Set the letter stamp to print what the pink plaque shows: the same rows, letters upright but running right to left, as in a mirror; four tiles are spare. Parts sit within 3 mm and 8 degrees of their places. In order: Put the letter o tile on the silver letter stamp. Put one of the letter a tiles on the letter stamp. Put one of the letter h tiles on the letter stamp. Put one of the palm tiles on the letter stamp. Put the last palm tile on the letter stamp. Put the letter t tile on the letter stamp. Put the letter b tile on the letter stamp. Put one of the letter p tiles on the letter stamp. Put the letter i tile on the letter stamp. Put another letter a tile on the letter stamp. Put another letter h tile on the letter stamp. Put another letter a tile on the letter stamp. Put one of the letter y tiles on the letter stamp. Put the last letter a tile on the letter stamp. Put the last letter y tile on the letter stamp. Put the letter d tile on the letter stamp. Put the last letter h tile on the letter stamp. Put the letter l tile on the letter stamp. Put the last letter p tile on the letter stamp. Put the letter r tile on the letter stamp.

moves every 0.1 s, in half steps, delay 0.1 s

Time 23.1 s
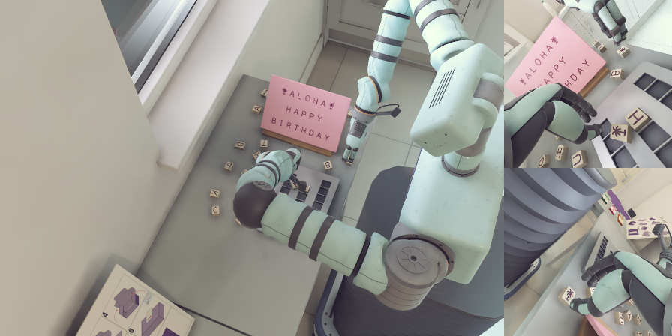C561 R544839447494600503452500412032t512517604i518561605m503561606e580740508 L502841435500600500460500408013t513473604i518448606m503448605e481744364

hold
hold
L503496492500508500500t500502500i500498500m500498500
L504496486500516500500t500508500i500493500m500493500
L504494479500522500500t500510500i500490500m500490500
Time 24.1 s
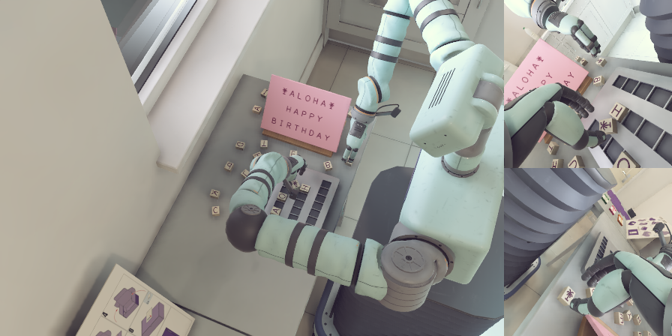C561 R544839447494600503452500412032t512517604i518561605m503561606e580740508 L503839428500600500435500424034t513484604i518437606m503437605e476754353

L504504493500508500500
L502512497
L502520497
L502524497t500497500i500504500m500503500
L499518497t500492500i500506500m500509500
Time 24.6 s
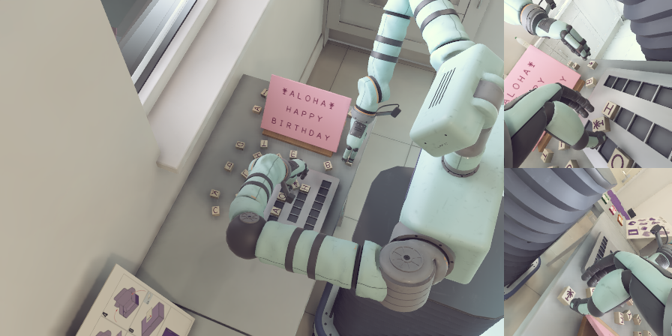C561 R544839447494600503452500412032t512517604i518561605m503561606e580740508 L504843427500600500432500427034t513484604i518437606m503437605e477759353

L499510497t500490500i500506500m500508500e502508504
L501504498t500496500i500506500
Li500505500
Lt500498499i500503499
hold
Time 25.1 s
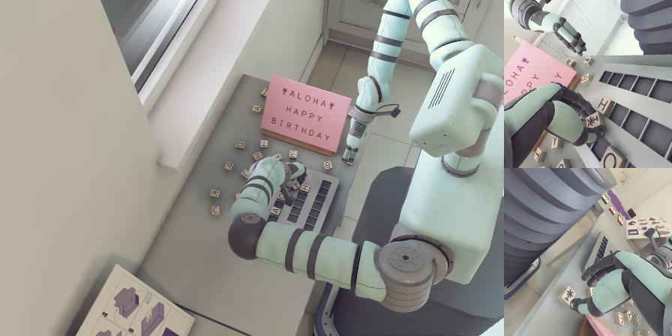C561 R544839447494600503452500412032t512517604i518561605m503561606e580740508 L503846427500600500432500427020t512478604i518446606m503445605e477760353

Lt501496499i500501499m500502499
hold
hold
L502496497m500502500
L502490497
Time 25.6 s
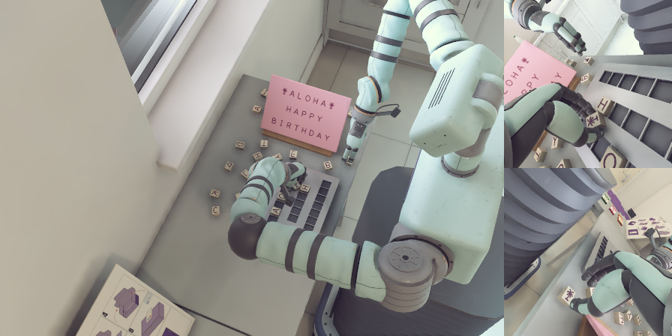C561 R544839447494600503452500412032t512517604i518561605m503561606e580740508 L503846427500600500432500427019t513477604i518447605m503445605e477760353

L502484497t500496500
L501474498
L500466500500498500500
L498468506500488500500
L497478515501476498500
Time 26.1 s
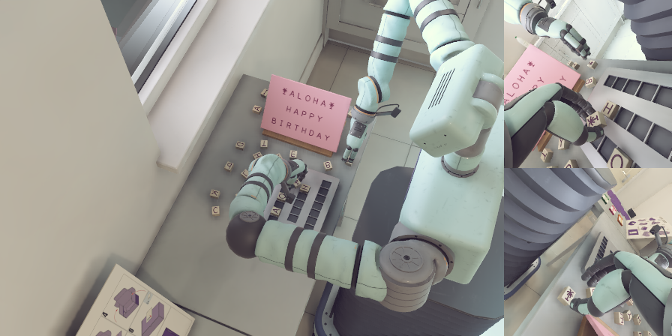C561 R544839447494600503452500412032t512517604i518561605m503561606e580740508 L503840428500600500433500426018t513477605i518447605m503445606e476754353

L495490526501466498500
L493502529500462500500
L495508523502470501500
L497508515502480501500
L498502506500488500500
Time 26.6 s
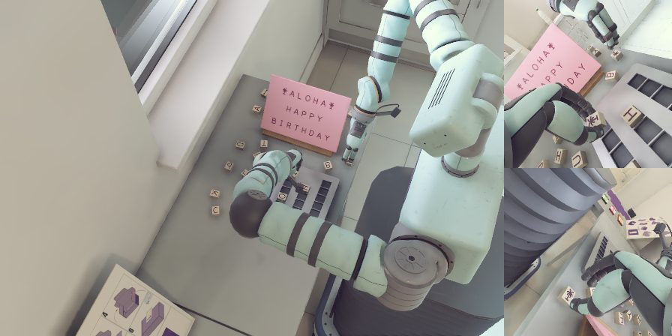C561 R544839447494600503452500412032t512517604i518561605m503561606e580740508 L502840434500600500457500410018t513477605i518447605m503445606e480746363

hold
hold
hold
R499520497 L501504498500474500500
R498542496498500499500 L497510501500450500500e565432588
